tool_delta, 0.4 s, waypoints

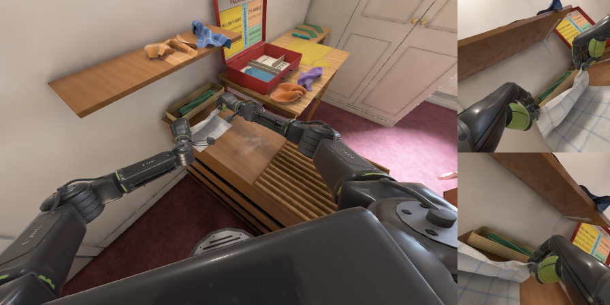R -54 516 647, -47 77 43, -45 -63 64, 0, tips 15 42 123, 20 55 126, 4 57 125, -13 51 122, -27 53 109. L -192 518 496, -13 78 61, 27 62 -74, 0, tips 16 -44 123, 21 -56 125, 4 -56 125, -12 -51 122, -27 -53 109. Base. Head -15 55. Camera 1301, 0 82 57, 100 0 0

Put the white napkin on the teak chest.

R492462500493500499500t502516493i500490496m500497498r500500500l500500500 L514536504507501500500t502487494i499510496m500504498r500499500l500500500 B500500500 E500500
